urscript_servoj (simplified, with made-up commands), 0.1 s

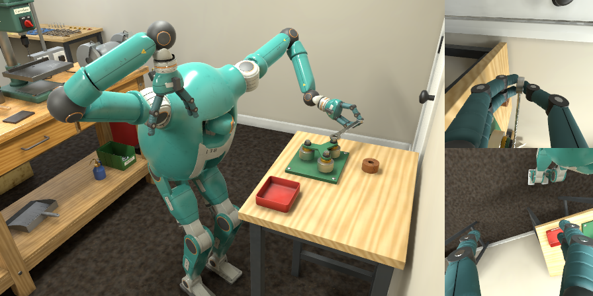R joints 170 103 -95 123 137 -115 -28, 281 -299 1161, 0 0 -100, 0 100 0, 126, tips 0 -75 146, 12 74 147, -12 74 147. L joints 97 121 -120 130 -64 -44 -25, 484 455 938, 99 -7 -14, 14 1 99, 0, tips 0 8 144, 12 -8 146, -12 -8 146. Torso joints 402. Base. Camera 1034 -833 1591, -63 60 -50, 71 70 -5
right: servoj([2.9679, 1.7996, -1.6576, 2.1436, 2.3882, -2.0069, -0.4835])
right: rq_move(0)
right: set_thumb([0.000, -0.075, 0.146])
right: set_index([0.012, 0.074, 0.147])
right: set_middle([-0.012, 0.074, 0.147])
left: servoj([1.6925, 2.1188, -2.0972, 2.2614, -1.1217, -0.7685, -0.4332])
left: rq_move(255)
left: set_thumb([0.000, 0.008, 0.144])
left: set_index([0.012, -0.008, 0.146])
left: set_middle([-0.012, -0.008, 0.146])
set_torso([0.402])
set_base([0.000, 0.000, 0.0000])

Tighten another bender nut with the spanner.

left: servoj([1.6909, 2.1158, -2.0969, 2.2719, -1.1106, -0.7766, -0.4445])
left: set_thumb([0.000, -0.019, 0.127])
left: set_index([0.012, 0.014, 0.134])
left: set_middle([-0.012, 0.017, 0.133])
